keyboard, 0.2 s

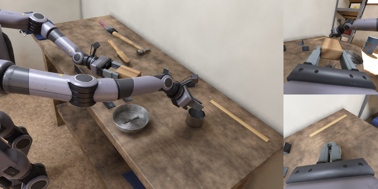R 288 618 727, 80 58 14, 18 -2 -98, 12. L -41 592 887, 91 1 -42, -42 1 -91, 61. Camera 715, 6 62 78, 100 -9 0

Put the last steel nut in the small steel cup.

R> d1 x12 L> x10
